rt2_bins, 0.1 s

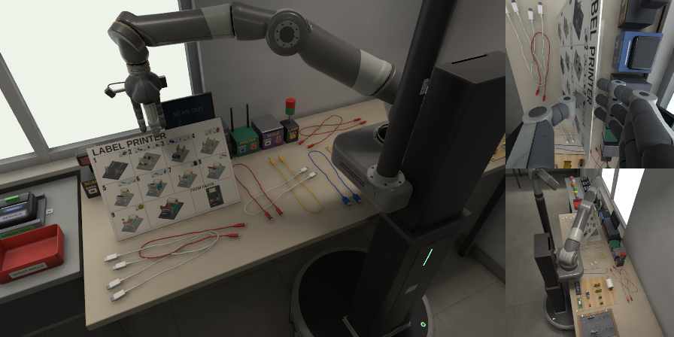R 415 645 291, 0 0 -100, 100 0 0, 21, tips 0 -24 175, 30 21 178, 0 21 178, -30 21 178. Base. Camera -501 703 816, 72 -30 -63, -40 -91 -2

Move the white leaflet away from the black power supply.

0 128 128 122 128 128 128 224 128 129 128 128 127 128 128 127 128 128 127 128 128 128 128
